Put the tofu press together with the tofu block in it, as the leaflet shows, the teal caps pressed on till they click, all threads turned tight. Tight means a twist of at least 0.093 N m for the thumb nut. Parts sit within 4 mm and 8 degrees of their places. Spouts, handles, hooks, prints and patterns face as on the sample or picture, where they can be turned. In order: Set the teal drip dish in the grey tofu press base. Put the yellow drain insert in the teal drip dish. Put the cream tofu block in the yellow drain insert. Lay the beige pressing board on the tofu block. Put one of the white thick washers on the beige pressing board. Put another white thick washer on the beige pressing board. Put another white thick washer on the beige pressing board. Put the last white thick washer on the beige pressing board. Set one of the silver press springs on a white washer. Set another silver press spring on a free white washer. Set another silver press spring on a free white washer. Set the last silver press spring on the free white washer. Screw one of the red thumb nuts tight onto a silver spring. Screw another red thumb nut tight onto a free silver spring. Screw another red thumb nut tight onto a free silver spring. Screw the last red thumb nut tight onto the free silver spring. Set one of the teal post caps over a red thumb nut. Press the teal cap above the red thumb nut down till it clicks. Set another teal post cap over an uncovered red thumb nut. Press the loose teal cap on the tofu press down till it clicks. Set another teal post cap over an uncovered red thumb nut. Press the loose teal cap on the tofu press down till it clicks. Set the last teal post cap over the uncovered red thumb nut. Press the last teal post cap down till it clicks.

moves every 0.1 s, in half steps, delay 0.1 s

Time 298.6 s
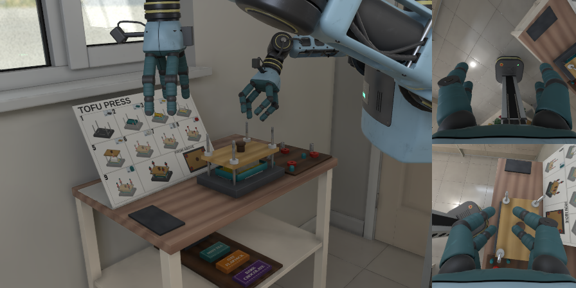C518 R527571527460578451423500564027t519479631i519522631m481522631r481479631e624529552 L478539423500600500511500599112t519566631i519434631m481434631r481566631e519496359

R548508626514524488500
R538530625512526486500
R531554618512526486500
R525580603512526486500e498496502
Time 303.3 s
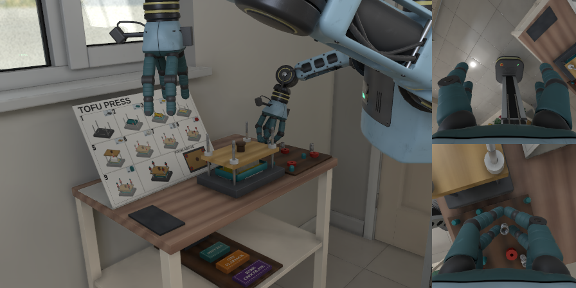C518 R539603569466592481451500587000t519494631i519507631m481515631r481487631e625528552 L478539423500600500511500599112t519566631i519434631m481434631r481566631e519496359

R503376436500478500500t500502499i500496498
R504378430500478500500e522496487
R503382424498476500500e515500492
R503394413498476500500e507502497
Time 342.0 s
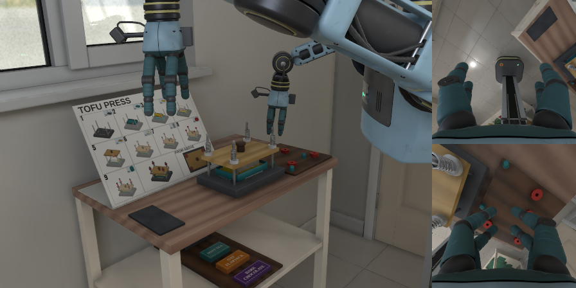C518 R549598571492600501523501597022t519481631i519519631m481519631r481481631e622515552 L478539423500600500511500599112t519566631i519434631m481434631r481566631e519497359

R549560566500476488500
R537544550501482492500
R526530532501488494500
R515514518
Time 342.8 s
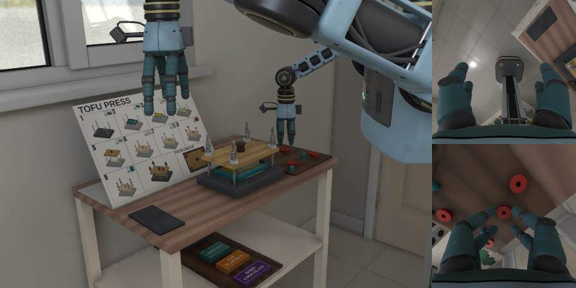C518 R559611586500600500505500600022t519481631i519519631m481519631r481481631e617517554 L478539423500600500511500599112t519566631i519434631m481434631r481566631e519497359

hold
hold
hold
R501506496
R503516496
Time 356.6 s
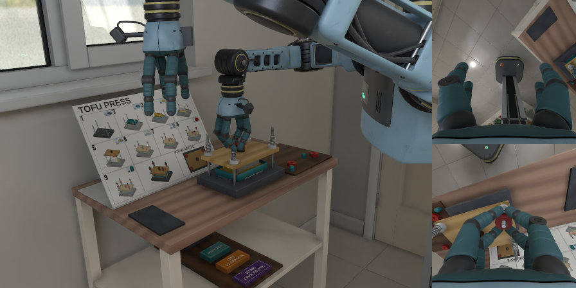C518 R510588508500600500410500456001t519492632i519509633m481509632r481491632e570536555 L478539423500600500511500599112t519566631i519434631m481434631r481566631e519497359

R502500498500628500500t499507497i500491496m500494497r500509496
R502500498500638500500
R500500498500640500500i500492497r500508497
R500500498500642500500
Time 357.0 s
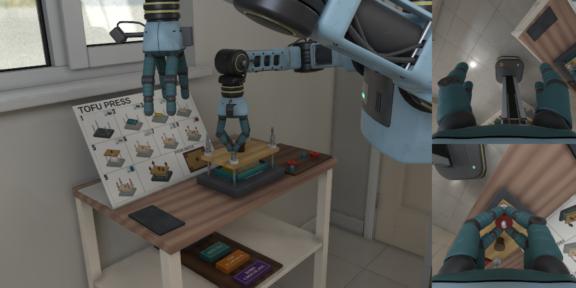C518 R510588508500600500403500523000t519493632i519508632m481509631r481492632e570537555 L478539423500600500511500599112t519566631i519434631m481434631r481566631e519497359

R500500498500642500500
R500500498500642500500e498498500
R500498498500642500500
R500498498500642500500
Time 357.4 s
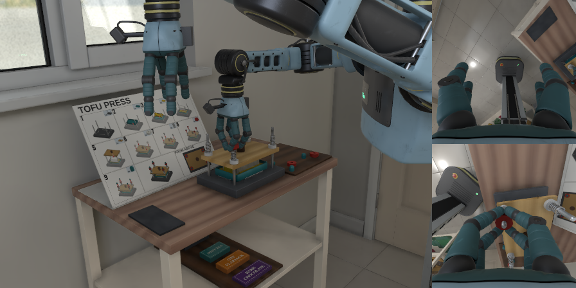C518 R510589508500600500448500585000t519493632i519508632m481509631r481492632e570537555 L478539423500600500511500599112t519566631i519434631m481434631r481566631e519497359

R500500498500642500500
R502500498502642500500
R502500498502642500500
R502500498500642500500
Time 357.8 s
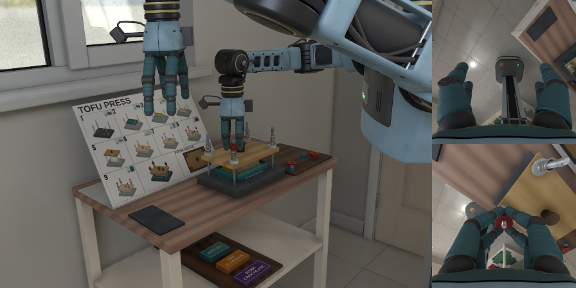C518 R510589508500600500524500597000t519493632i519508632m481509631r481492632e570537555 L478539423500600500511500599112t519566631i519434631m481434631r481566631e519496359

R502500498500642500500
R502500500500642500500
R502500498500640500500
R502498498500640500500e498498500
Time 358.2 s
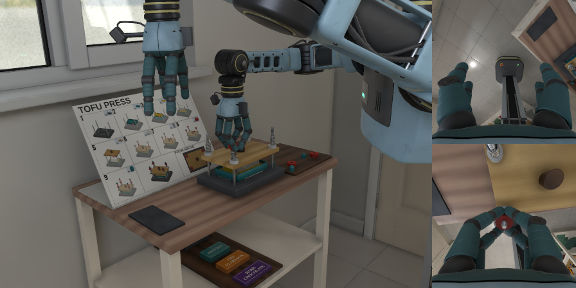C518 R510589508500600500586500551000t519493631i519508632m481509631r481492632e570538555 L478539423500600500511500599112t519566631i519434631m481434631r481566631e519496359

R502500498500642500500
R502500498500642500500
R502500498500642500500
R502500498500642500500
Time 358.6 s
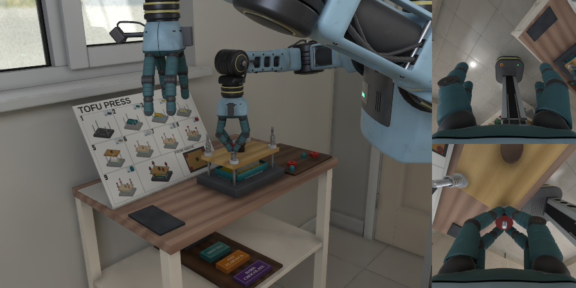C518 R510589509500600500597500476000t519493631i519508632m481509631r481492632e570538555 L478539423500600500511500599112t519566631i519434631m481434631r481566631e519496359

R502500498500642500500
R502500498500642500500
R500500498500642500500
R500500498500642500500
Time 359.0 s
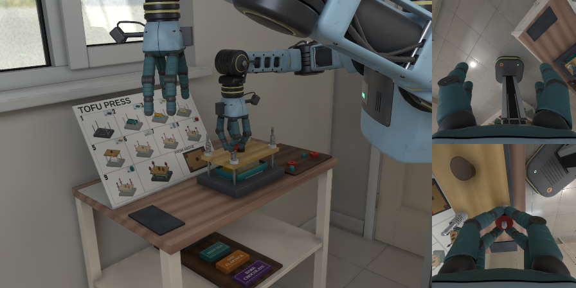C518 R510589509500600500551500414000t519493631i519508632m481509631r481492632e570539555 L478539423500600500511500599112t519566631i519434631m481434631r481566631e519496359

R500500498500642500500
R500500498500618500500t500504498i500494497m500496498r500505497
R500498498500576500500t500497499i500501498m500501499r500499499
Rt500491499i500508499m500508499r500492499e496494499
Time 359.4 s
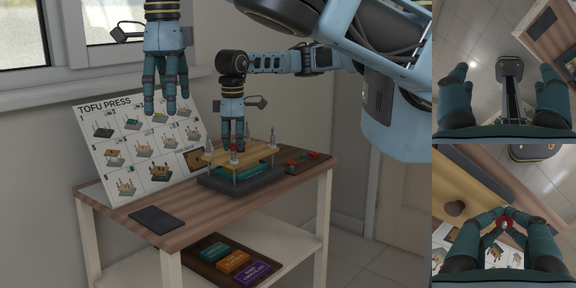C518 R510589509500600500480500402000t519493631i519508632m481509631r481492631e570540555 L478539423500600500511500599112t519566631i519434631m481434631r481566631e519496359

Rt500489500i500510500m500509500r500490500
Rt500490500i500511500m500510500r500490500
Rt500494500i500509500m500505500r500494500
Rt500498500i500503500m500502500
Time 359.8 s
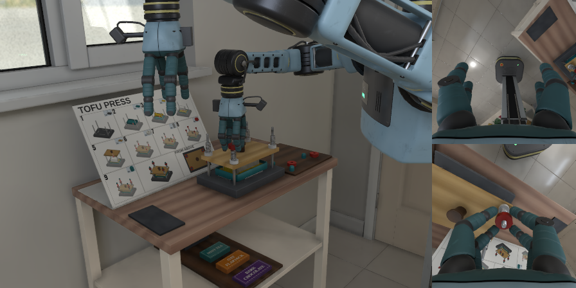C518 R509589509500600500471500404020t519482631i519518631m481518631r481482631e570539555 L478539423500600500511500599112t519566631i519434631m481434631r481566631e519496359

hold
R502500498500476500500t500501500i500498500
R502500498500436500500r500501500
R502500498500398500500
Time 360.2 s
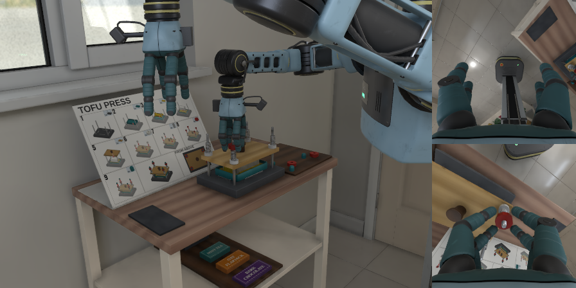C518 R509589509500600500477500403022t519481631i519519631m481519631r481481631e570539555 L478539423500600500511500599112t519566631i519434631m481434631r481566631e519496359

R502498498500374500500
R502498498500364500500
R502498498500362500500
R502498498500362500500
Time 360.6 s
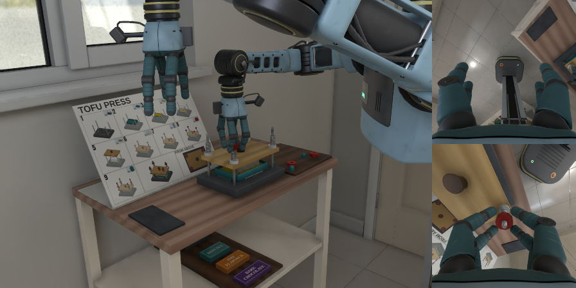C518 R509589509500600500543500410021t519481631i519519631m481519631r481482631e570539555 L478539423500600500511500599112t519566631i519434631m481434631r481566631e519496359

R502498498500362500500
R502498498500360502500
R502500498500360502500
R502500498500360502500
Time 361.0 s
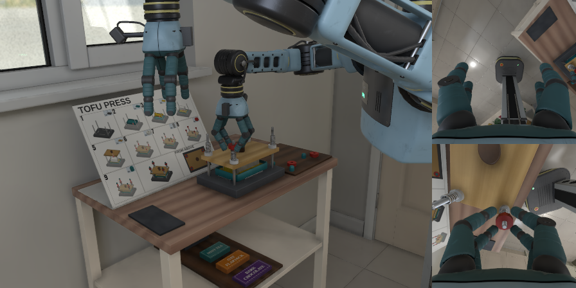C518 R509589509500600500594500466021t519481631i519519631m481519631r481482631e570539555 L478539423500600500511500599112t519566631i519434631m481434631r481566631e519496359

R502500498502362500500
R502498498502362500500
R503498496502362500500e494494499
R502498498500360500500
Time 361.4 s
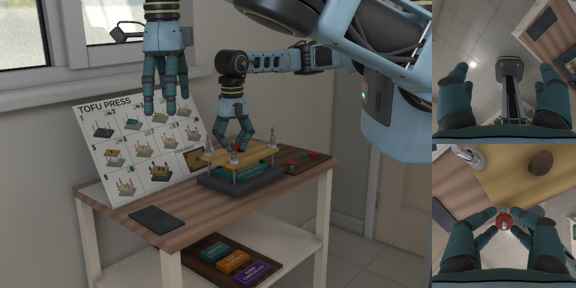C518 R510589509500600500591500541021t519481631i519519631m481519631r481482631e570538555 L478539423500600500511500599112t519566631i519434631m481434631r481566631e519496359

R502498498500360500500
R502498498500360500500
R500498498500362500500
R500498498500362500500
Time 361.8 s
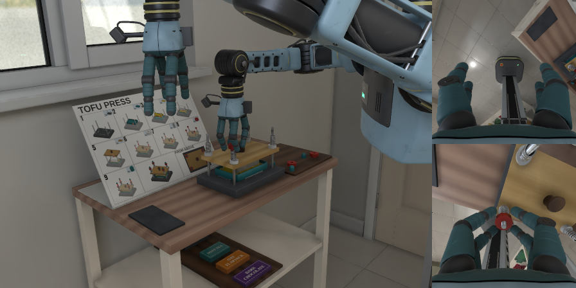C518 R510589508500600500536500593021t519481631i519519631m481519631r481482631e570538555 L478539423500600500511500599112t519566631i519434631m481434631r481566631e519497359

R500498498500362500500
R502498498500360500500
R502500498500360500500
R502500498500360500500
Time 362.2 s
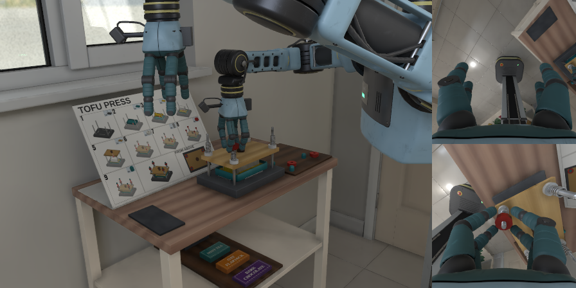C518 R509589508500600500461500592021t519481631i519519631m481519631r481482631e570537555 L478539423500600500511500599112t519566631i519434631m481434631r481566631e519497359

R502500498500362500500e496490499
R502498498500362500500
R502498498500362500500
R502498498500362500500
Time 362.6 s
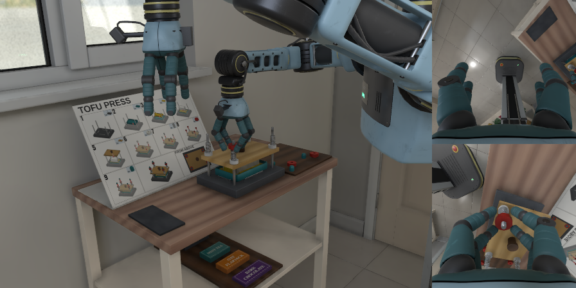C518 R510589508500600500408500538021t519481631i519519631m481519631r481482631e570536555 L478539423500600500511500599112t519566631i519434631m481434631r481566631e519496359

R502498498500360500500
R502498500500378500500t500504500i500495500m500496500r500505500
R502498500500408500500
R500498498500444500500t500504500i500495500m500496500r500505500
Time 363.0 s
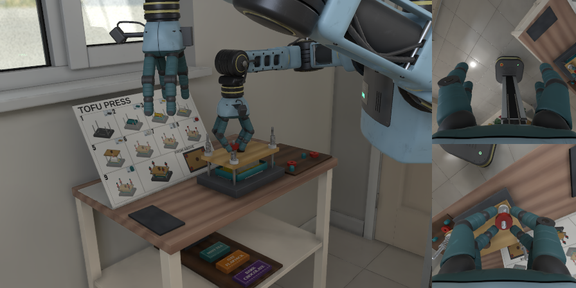C518 R510589508500600500406500467017t519483631i519517631m481517631r481484631e570536556 L478539423500600500511500599112t519566631i519434631m481434631r481566631e519496359

R500500498500472500500t500504500i500495500m500496500r500505500
Rt500504500i500495500m500496500r500505500
R502500498t500504500i500495500m500496500r500505500
Rt500505500i500495500m500496500r500505500
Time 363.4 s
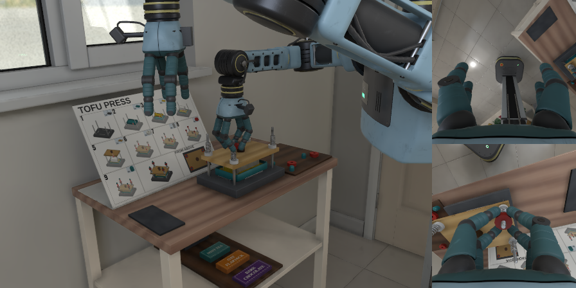C518 R509589508500600500413500450008t519487631i519511631m481513631r481489631e570536556 L478539423500600500511500599112t519566631i519434631m481434631r481566631e519496359

R502498498t500505500i500494500m500496500r500505500
R502498498500508500500t500505500i500494500m500496501r500506500
R502498498500544500500t500506499i500494499m500495500
R502500498500586500500m500494500r500505499
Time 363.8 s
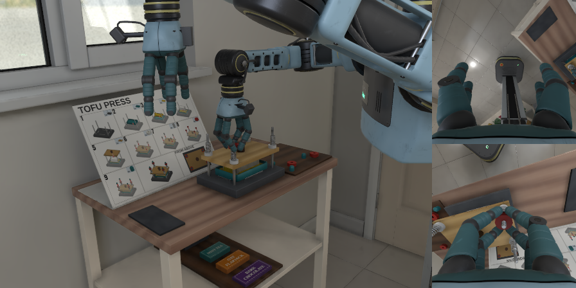C518 R510589508500600500412500452002t519491632i519509633m481510632r481491632e570536556 L478539423500600500511500599112t519566631i519434631m481434631r481566631e519496359

R500500498500618500500i500492497m500495498r500507497
R500500498500634500500t499505498i500490496m500493497r500509496
R500500498500640500500
R502500498500642500500
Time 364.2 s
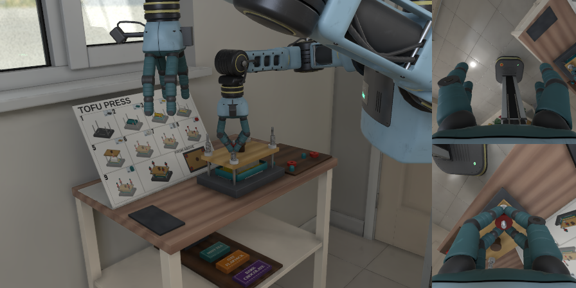C518 R510589508500600500401500513000t519492632i519508632m481508632r481493632e570537555 L478539423500600500511500599112t519566631i519434631m481434631r481566631e519496359

R502500498500642500500
R502500498500642500500
R500500498500642500500e498500500
R500500498500642500500
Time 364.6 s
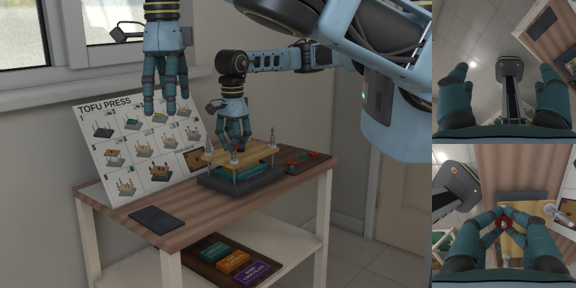C518 R510589508500600500440500580000t519492632i519508632m481508632r481493632e570537555 L478539423500600500511500599112t519566631i519434631m481434631r481566631e519496359

R500500498500640500500
R500500498500640500500
R500500498500642500500
R500500498500642500500
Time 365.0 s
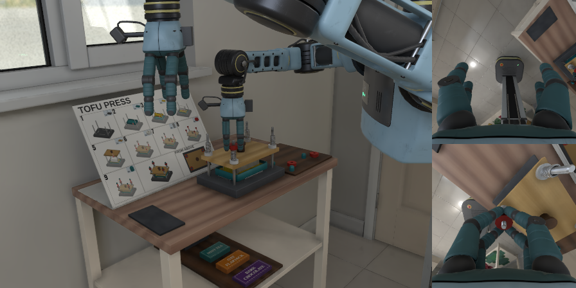C518 R510589508500600500514500599000t519492632i519508632m481508632r481493632e570537555 L478539423500600500511500599112t519566631i519434631m481434631r481566631e519496359

R500500498500642500500
R500500498500642500500
R500500498500642500500
R500500498500642500500e498500500
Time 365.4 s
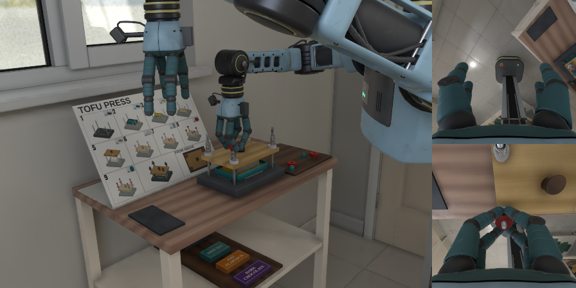C518 R510589508500600500580500560000t519492632i519508632m481509632r481493632e570538555 L478539423500600500511500599112t519566631i519434631m481434631r481566631e519496359

R500500498500642500500
R502500498500642500500
R502500498500642500500
R500500498500642500500
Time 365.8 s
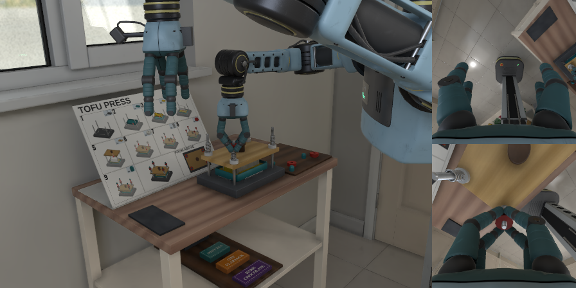C518 R510589508500600500599500485000t519492632i519508632m481509632r481493632e570538555 L478539423500600500511500599112t519566631i519434631m481434631r481566631e519497359

R500500498500642500500
R500500498500642500500
R500500498500640500500
R500500498500640500500e498500500
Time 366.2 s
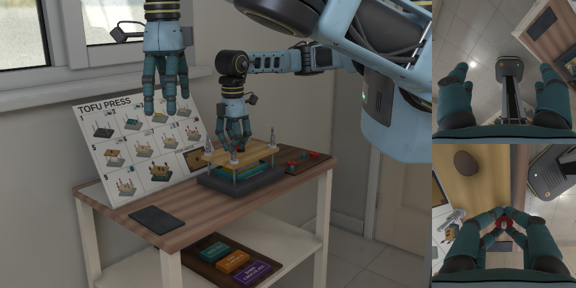C518 R510589508500600500559500419000t519492632i519508632m481509632r481493632e570539555 L478539423500600500511500599112t519566631i519434631m481434631r481566631e519496359

R500500498500642500500
R500500498500634500500t500505498
R500500498500598500500t500501499i500496498m500498498r500503498
R500500498500556500500t500494499i500505498m500505499r500494499
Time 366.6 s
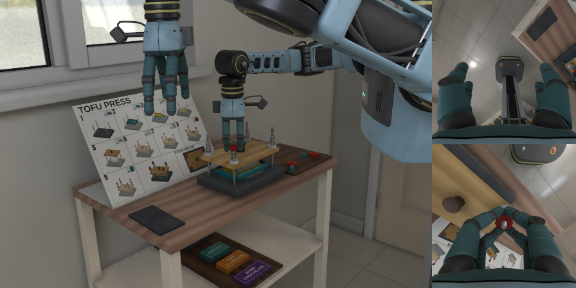C518 R510589508500600500487500401000t519492632i519508632m481508632r481493632e570539555 L478539423500600500511500599112t519566631i519434631m481434631r481566631e519496359

Rt500490500i500510499m500510500r500489499
Rt500490500i500511499m500510500r500489499
Rt500491500i500511500r500490500
Rt500496500i500505500m500503500r500496500
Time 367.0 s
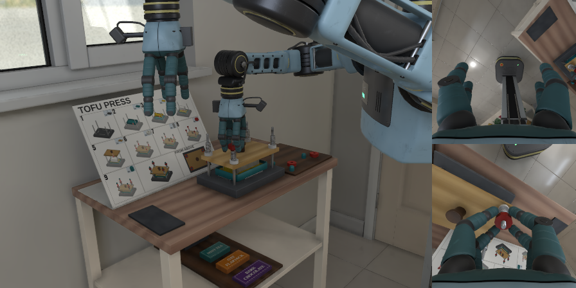C518 R509589508500600500471500404018t519482631i519516631m481517631r481483631e570540555 L478539423500600500511500599112t519566631i519434631m481434631r481566631e519496359

Rt499500500i500501500
R504498499500492500500t500501500
R502498498500454500500t500501500
R502498498500410500500
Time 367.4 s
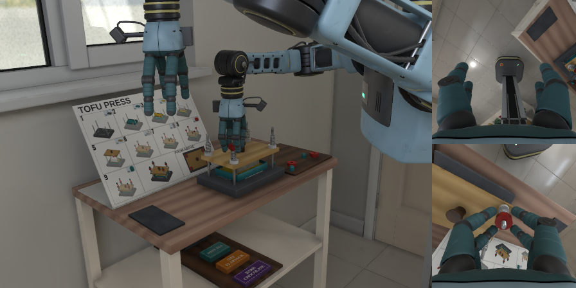C518 R509589508500600500473500404022t519481631i519519631m481519631r481481631e570539555 L478539423500600500511500599112t519566631i519434631m481434631r481566631e519496359

R502498498500376500500
R502498498500360500500
R502498498500356500500
R502500498500354500500
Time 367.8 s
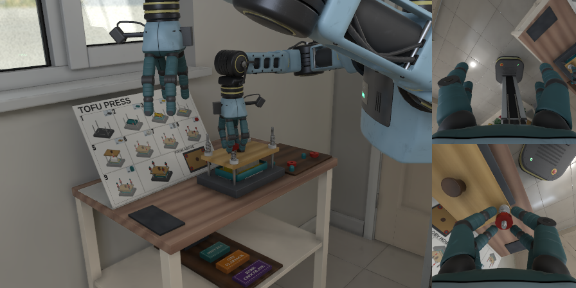C518 R510589508500600500538500407022t519481631i519519631m481519631r481481631e570539555 L478539423500600500511500599112t519566631i519434631m481434631r481566631e519496359

R502500498500354500500
R502498498500354500500
R502498498500352502500e500490502
R502498498500352502500
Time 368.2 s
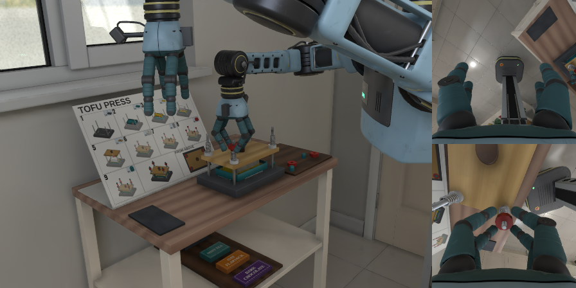C518 R510589508500600500593500464022t519481631i519519631m481519631r481481631e570539555 L478539423500600500511500599112t519566631i519434631m481434631r481566631e519496359

R502498498500352502500
R502498498500354500500
R502498498502354500500
R500500498502354500500
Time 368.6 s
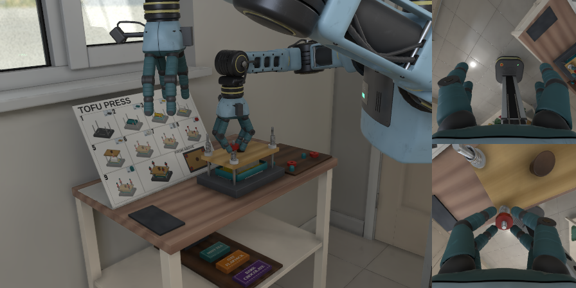C518 R510589508500600500590500543022t519481631i519519631m481519631r481481631e570538555 L478539423500600500511500599112t519566631i519434631m481434631r481566631e519496359

R500500498500352500500
R502498498500352500500
R502498498500354500500
R502498498500354500500
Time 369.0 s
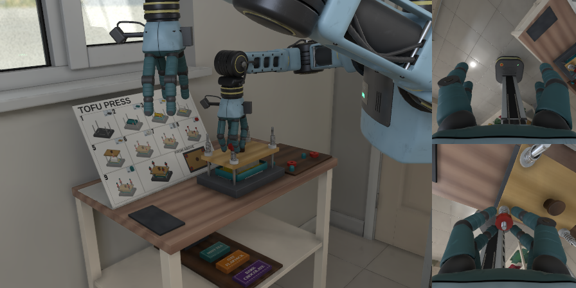C518 R509589508500600500530500596022t519481631i519519631m481519631r481481631e570538555 L478539423500600500511500599112t519566631i519434631m481434631r481566631e519496359

R502498498500354500500
R502498498500352500500
R502498498500352500500
R502500498500354500500e496492499
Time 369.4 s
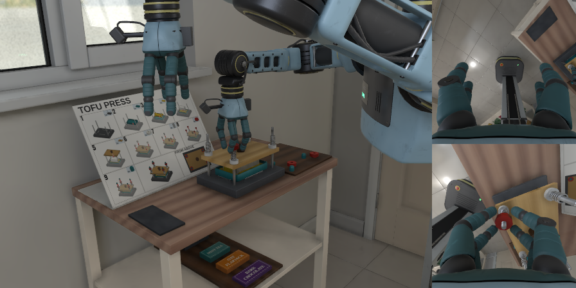C518 R510589508500600500451500587022t519481631i519519631m481519631r481481631e570538555 L478539423500600500511500599112t519566631i519434631m481434631r481566631e519496359

R502500498500354500500
R502498498500354500500
R502498498500352500500
R500498498500358500500t500505500i500495500m500495500r500505500
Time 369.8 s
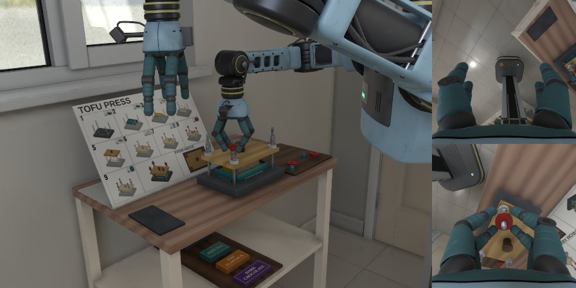C518 R510589508500600500403500523022t519481631i519519631m481519631r481481631e570536555 L478539423500600500511500599112t519566631i519434631m481434631r481566631e519496359

R500498500500388500500
R500498500500422500500t500505500i500495500m500495500r500505500
R502498498500458500500t500505500i500495500m500495500r500505500
Rt500505500i500495500m500495500r500505500
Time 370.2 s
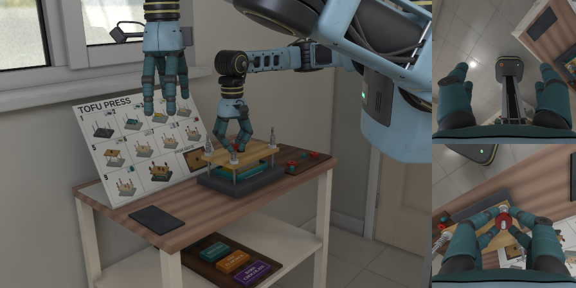C518 R509589509500600500407500464012t519486631i519514631m481514631r481486631e570536555 L478539423500600500511500599112t519566631i519434631m481434631r481566631e519496359

Rt500505500i500495500m500495500r500505500
Rt500506500i500495500m500495500r500505500
Rt500506500i500495500m500494500r500506500
Ri500494499m500494499r500506499
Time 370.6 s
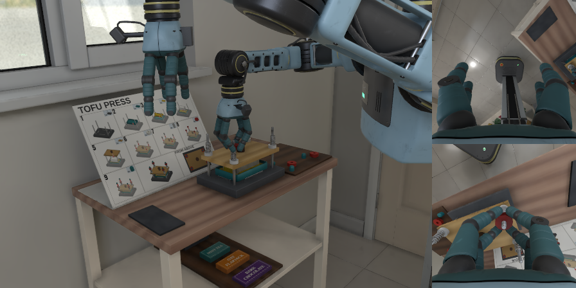C518 R510589508500600500409500459003t519491632i519510632m481510632r481489632e570536555 L478539423500600500511500599112t519566631i519434631m481434631r481566631e519496359

R500500498500524500500t500504498i500495498m500495498r500505498
R500500498500566500500t500507497i500492497m500492497r500508497
R500500498500606500500
R502500498500628500500m500492497
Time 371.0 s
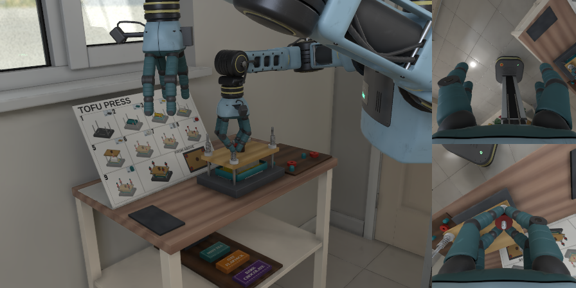C518 R510589508500600500403500478000t519493632i519509632m481508632r481491632e570536555 L478539423500600500511500599112t519566631i519434631m481434631r481566631e519496359

R502500498500638500500
R502500498500640500500
R500500498500642500500e498498500
R500500498500642500500
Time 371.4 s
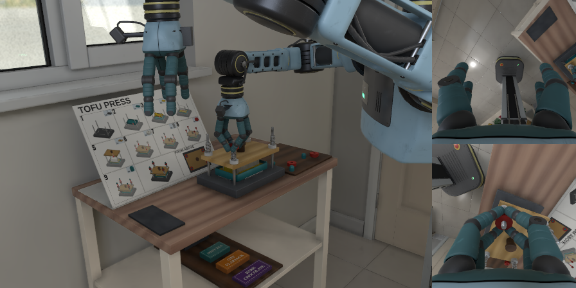C518 R510589508500600500414500551000t519493632i519508632m481508632r481491632e570537555 L478539423500600500511500599112t519566631i519434631m481434631r481566631e519496359

R500500498500642500500
R502500498500642500500
R502500498500642500500
R500500498502642500500
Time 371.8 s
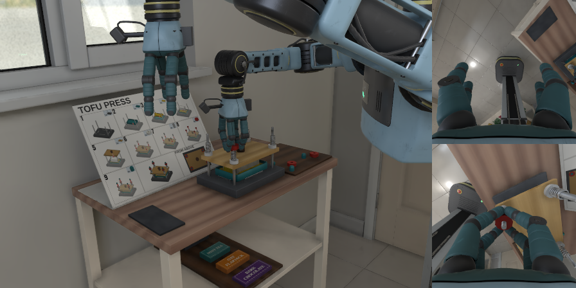C518 R510589508500600500476500597000t519493632i519508631m481508632r481492632e570537555 L478539423500600500511500599112t519566631i519434631m481434631r481566631e519496359

R500500498502644500500
R500500498500644500500
R500498500500644500500
R502498500500644500500
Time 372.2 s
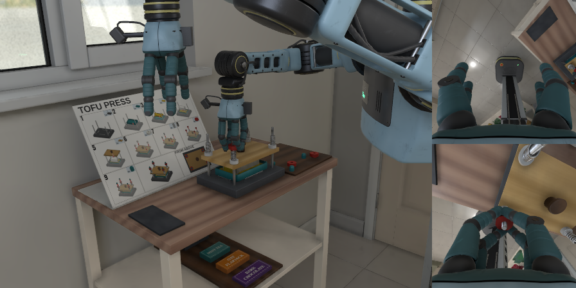C518 R510590508500600500551500586000t519491632i519502629m481511633r481500629e570538555 L478539423500600500511500599112t519566631i519434631m481434631r481566631e519496359

R502496500500622500500
R500494498500580500500
R505496495m500487495
hold
